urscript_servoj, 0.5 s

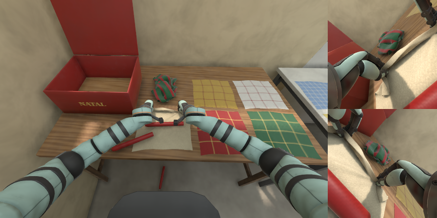R joints 41 29 -50 88 18 -61 74, 574 -90 818, 29 5 -95, 94 17 30, 0, tips 12 35 106, 19 43 106, 2 40 105. L joints 39 20 -46 85 12 -72 81, 579 73 817, 30 0 -95, -95 2 -30, 0, tips 15 -38 102, 19 -47 105, 4 -42 103. Torso joints 274. Base. Head 0 46. Camera 122 0 1396, 63 0 -78, 0 -100 0
servoj([0.7097, 0.5097, -0.8725, 1.5446, 0.3205, -1.0715, 1.2948]) # right
rq_move(255) # right
set_thumb([0.012, 0.035, 0.106]) # right
set_index([0.019, 0.043, 0.106]) # right
set_middle([0.002, 0.040, 0.105]) # right
servoj([0.6876, 0.3525, -0.7959, 1.4803, 0.2173, -1.2510, 1.4092]) # left
rq_move(255) # left
set_thumb([0.015, -0.038, 0.102]) # left
set_index([0.019, -0.047, 0.105]) # left
set_middle([0.004, -0.042, 0.103]) # left
set_torso([0.274])
set_base([0.000, 0.000, 0.0000])
set_head([0.0008, 0.7992])

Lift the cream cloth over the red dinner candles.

servoj([0.7255, 0.4976, -0.8687, 1.5150, 0.3243, -1.0684, 1.2914]) # right
rq_move(167) # right
set_thumb([0.013, 0.020, 0.104]) # right
set_index([0.017, 0.059, 0.105]) # right
set_middle([0.003, 0.059, 0.106]) # right
servoj([0.7079, 0.3475, -0.7906, 1.4464, 0.2244, -1.2268, 1.4007]) # left
rq_move(171) # left
set_thumb([0.013, -0.020, 0.104]) # left
set_index([0.018, -0.059, 0.105]) # left
set_middle([0.003, -0.058, 0.105]) # left
set_base([0.000, 0.000, 0.0002])
